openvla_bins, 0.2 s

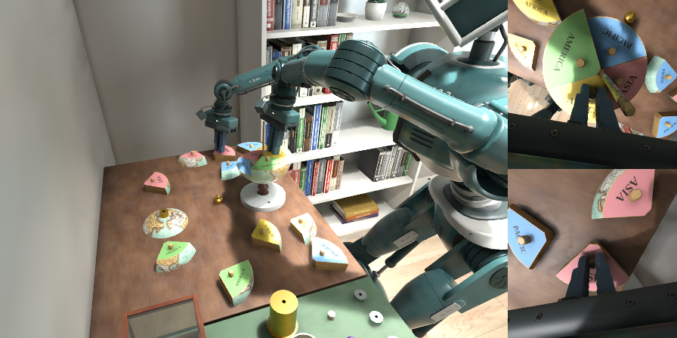R -122 -74 1196, -10 91 41, -80 -32 50, 11. L 55 -56 935, -14 88 45, -56 -44 70, 11. Base. Camera 616, -1 -85 -53

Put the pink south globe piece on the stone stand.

128 128 128 128 128 128 0 128 128 128 128 128 128 58 128 128 128
